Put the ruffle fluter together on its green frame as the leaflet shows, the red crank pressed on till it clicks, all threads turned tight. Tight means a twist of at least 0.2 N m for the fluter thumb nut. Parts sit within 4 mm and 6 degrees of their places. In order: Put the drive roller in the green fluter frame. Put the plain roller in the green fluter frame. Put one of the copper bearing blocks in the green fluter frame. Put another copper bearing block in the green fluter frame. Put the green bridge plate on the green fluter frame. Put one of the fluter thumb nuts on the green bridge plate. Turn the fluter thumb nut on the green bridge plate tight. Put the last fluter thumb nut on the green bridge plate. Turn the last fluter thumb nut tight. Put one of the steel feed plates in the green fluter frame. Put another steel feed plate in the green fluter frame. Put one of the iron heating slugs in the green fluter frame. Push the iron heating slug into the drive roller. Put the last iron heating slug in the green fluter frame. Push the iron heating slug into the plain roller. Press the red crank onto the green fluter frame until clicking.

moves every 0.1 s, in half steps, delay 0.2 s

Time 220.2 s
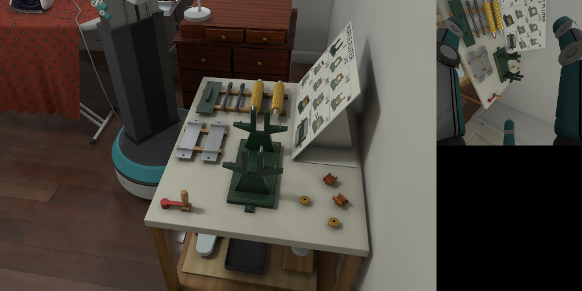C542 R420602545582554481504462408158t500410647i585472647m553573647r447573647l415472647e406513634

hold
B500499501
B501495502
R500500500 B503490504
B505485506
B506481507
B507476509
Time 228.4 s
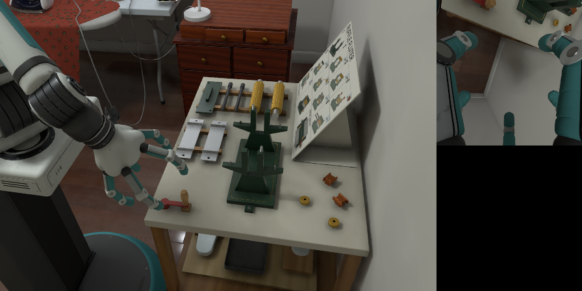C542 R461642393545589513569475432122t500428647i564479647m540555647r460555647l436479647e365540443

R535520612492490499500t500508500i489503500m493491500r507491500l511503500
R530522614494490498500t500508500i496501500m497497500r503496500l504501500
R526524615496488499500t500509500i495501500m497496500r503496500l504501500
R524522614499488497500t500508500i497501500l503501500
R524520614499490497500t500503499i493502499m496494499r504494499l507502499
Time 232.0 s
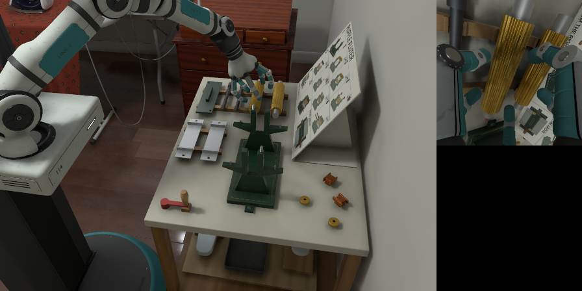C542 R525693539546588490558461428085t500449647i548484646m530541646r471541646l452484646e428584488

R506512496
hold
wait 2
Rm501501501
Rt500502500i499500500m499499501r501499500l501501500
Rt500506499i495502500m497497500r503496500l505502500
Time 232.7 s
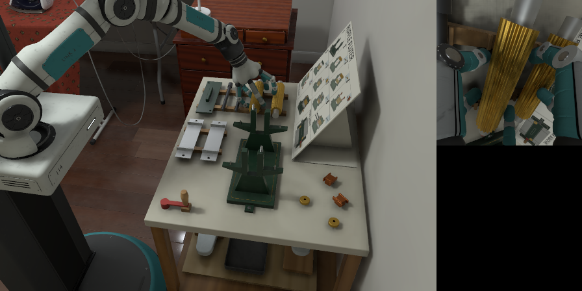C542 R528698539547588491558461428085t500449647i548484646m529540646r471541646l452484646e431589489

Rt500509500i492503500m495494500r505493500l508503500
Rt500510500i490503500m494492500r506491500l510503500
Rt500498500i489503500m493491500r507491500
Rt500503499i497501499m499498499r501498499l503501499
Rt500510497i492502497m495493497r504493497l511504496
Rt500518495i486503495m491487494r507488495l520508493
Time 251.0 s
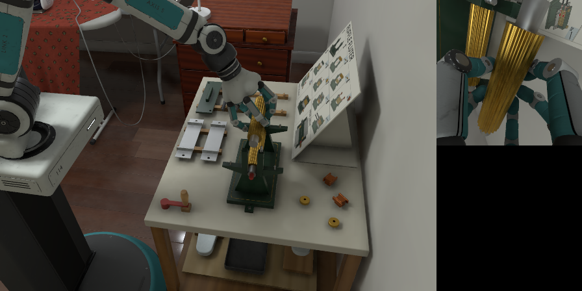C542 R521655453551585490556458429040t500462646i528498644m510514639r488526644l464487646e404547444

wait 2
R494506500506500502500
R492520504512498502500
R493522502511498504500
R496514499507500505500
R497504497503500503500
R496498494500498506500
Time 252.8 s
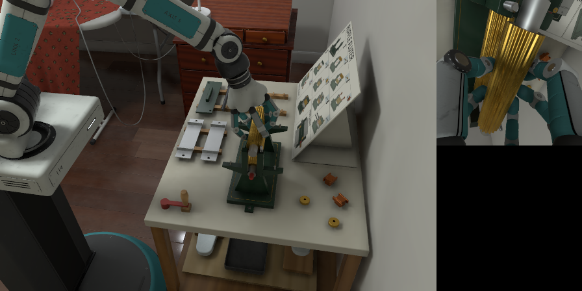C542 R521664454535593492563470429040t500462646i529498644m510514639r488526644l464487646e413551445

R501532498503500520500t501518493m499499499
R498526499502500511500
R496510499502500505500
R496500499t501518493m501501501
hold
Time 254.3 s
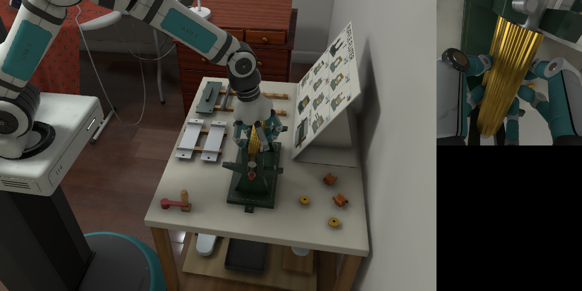C542 R521675453522597495566481427046t500458646i531497644m512517640r487528644l461486646e423558445

Rt500489500i514490502m514519505r487510502
Rt500495501i510493502m511515504l495499501
Rt500501501i505496501r495503501l499500500
R496492499t500503500i502498500m503504501l501501500
R494466500r498501500
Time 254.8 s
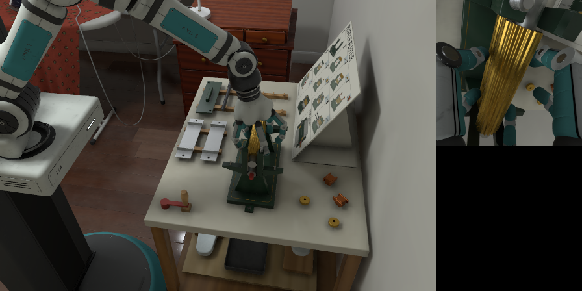C542 R521675453522597495566481427083t500448647i546486647m528538646r472539646l451484647e423557445

R489438502502502501500i501499500m501501500l501500500
R485422501
R485420501
R487432502m500501500
R491450501
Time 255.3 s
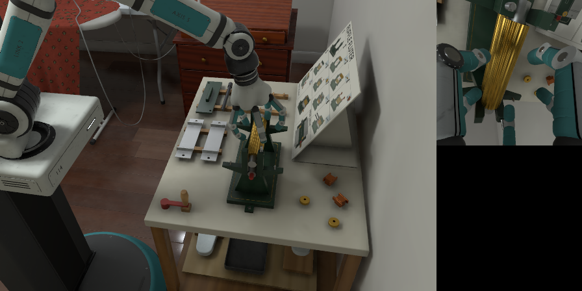C542 R519661454522597496565482427084t500450646i547485647m529540646r471540646l452484646e417553444

R496472499
R496490499
hold
hold
hold
Rt500495502i509497502m504505502r497505502l492497502
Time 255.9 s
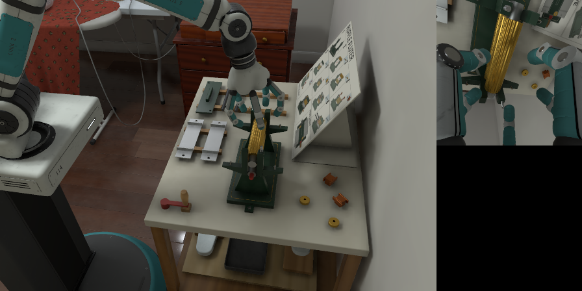C542 R518652454522598496566482427084t500450646i547485647m529540646r471540646l452484646e411550444

Rt500482504i528491501m511515503r489515503l473491501
Rt500471502i549484492m519525501r482525501l448483491
Rt500468498i551483484m518524499r482524499l450484485
Ri537488482m513518497r487518497
Rt500489498i518494488
Rt500496499i508497493l491497492
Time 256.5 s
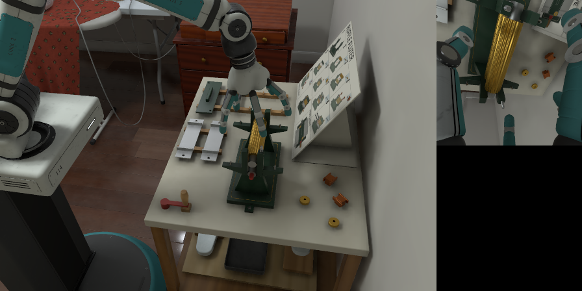C542 R518652454522598496566482427155t500413648i605466636m550569648r450569648l396466637e411550444

Rt500499499
B500501500
B499508500
B498520500
R499498504 B497533499
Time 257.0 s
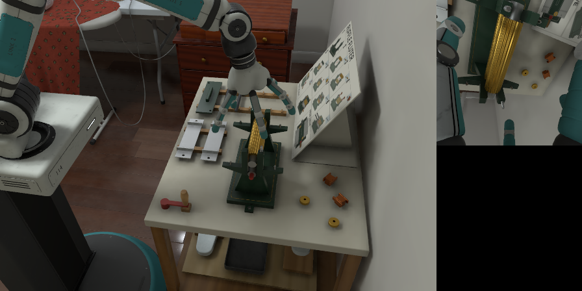C542 R518652454522598496566482427158t500410646i612463629m553572647r448572647l388463629e411550444

B496543499
B495547499
B495544500
B496537500
B498526500
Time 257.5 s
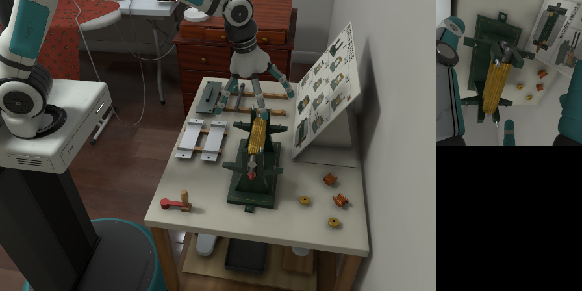C542 R520652475522598496565482426158t500410646i613463629m553572647r448572647l388463629e413550463

B499512499
B504506500
B513513500
B523524500
B531533500
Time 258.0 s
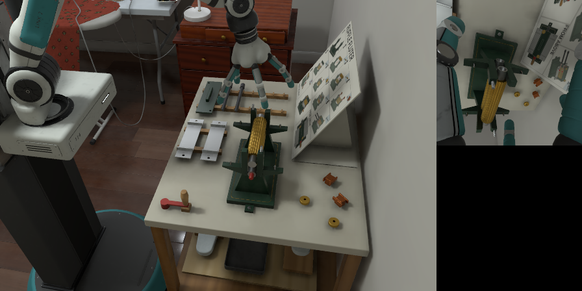C542 R523651485522597496565482426158t500410646i613463629m552572647r448572647l388463629e417550476

B537539500
B538541500
B536539500
B531533500
B524525500
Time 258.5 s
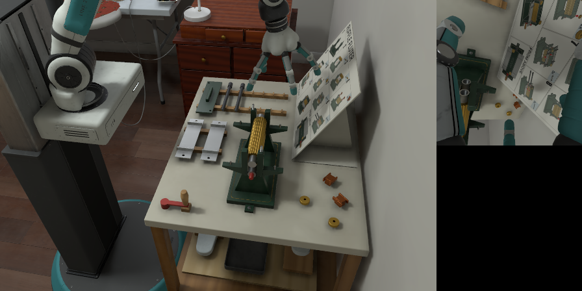C542 R545652501522598496565482426158t500410646i613463629m552572647r448572647l388463629e436550489

B514515500
hold
hold
hold
hold
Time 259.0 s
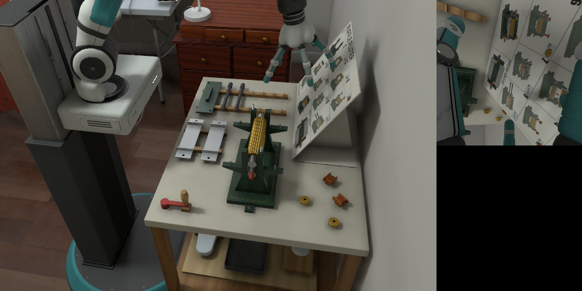C542 R554652508522597496565482426158t500410646i613463629m552572647r448572647l388463629e448550498

hold
hold
hold
hold
hold
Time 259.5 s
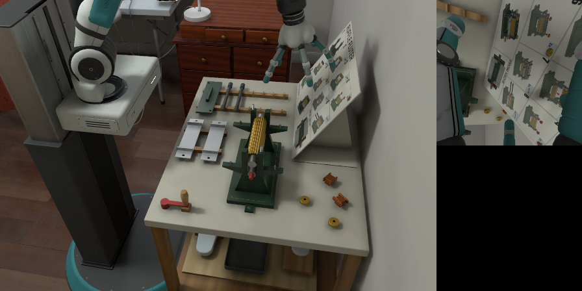C542 R555652508522598496565482426158t500410646i613463629m552572647r448572647l388463629e448550498

R495498479500496494500t500503501m500499500r500499500
R492498455500492489500t500506501m498496500r503496500
R491496435497490484500t500509500m495494500r505494500
R490500425496486482500t500510500m494492500r506492500
R491502416492482480500t500509500m494492500r506492500
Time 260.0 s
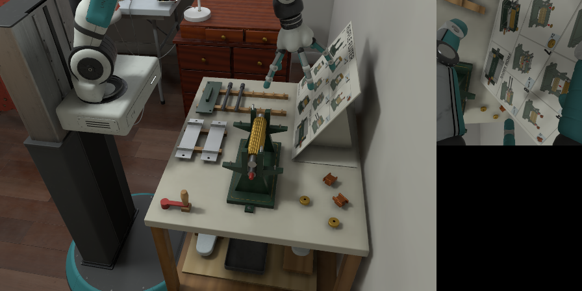C542 R554652502527596496567478429156t500414647i613463629m551569647r450569647l388463629e446549497

R494504409488482479500t500507500m494492500r506492500
R494508409485480482500t500506500m494492500r506492500
R496514409484478486500t500505500m494491500r506491500
R500520409481478489500t500506500m494491500r506491500
R504524410479478495500t500507500m494491500r506491500
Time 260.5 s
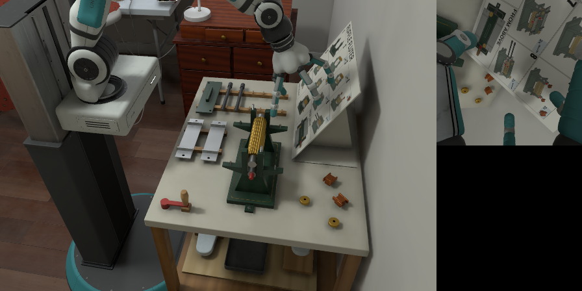C542 R553654478545589494573460445126t500428647i613463629m541557647r459557647l388463629e438546491

R510522412477476498500t500508500m493491500r506491500
R515522414476472502500t500508500m493491500r507491500
R516530419476468509500t500508500m493491500r507491500
R513544426477462517500t500508500m493491500r507491500
R514558437479458522500t500508500m493491500r507490500
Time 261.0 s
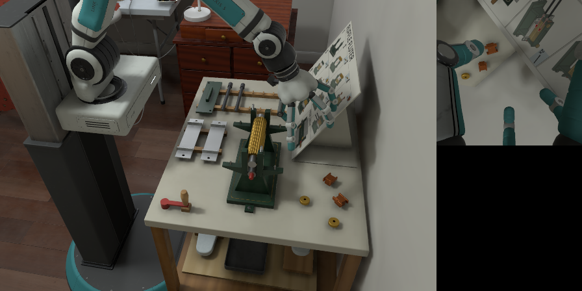C542 R556661454549587488583450475096t500439647i613463629m531543647r469543647l388463629e443548484

R517566445484454526500t500509500m493490500r507490500
R524566445489454530500t500510500m493490500r507490500
R530558445493454527500t500510500m496495500r504495500
R531548447497458522500t500511499m496495499r504495499
R529540453498464516500t500511499m497496499
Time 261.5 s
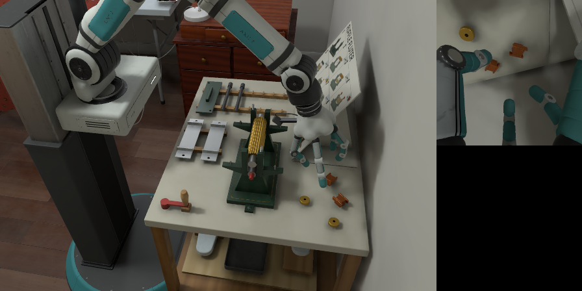C542 R562678437530595492594471519064t500453647i613463629m521529647r479529647l388463629e460561473

R527534459500470513500t500511500
R523528466501476509500t500503499i499500501m498496499r502496499l500500501
R518522472500482506500t500499500i501500500m500499500r500499500
R514514479501488504500t500501500
R508506488500494500500t500504499i499500501m499498499r501498499
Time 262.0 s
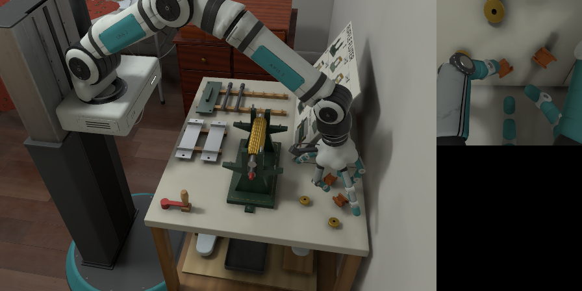C542 R569689425517598500586485549047t500465646i613463629m518524646r482524646l387463629e475581462

Rt500510497i497501503m495494497r505494497l503501503
Rt500501501i500500499m500501501r500501501l500500499
R497498501500500500500t500500501i501500499m500500501r500500501l500500499
Rt500497502i502499498m503504502r497504502l498500498
R498502499i504499496l498499498
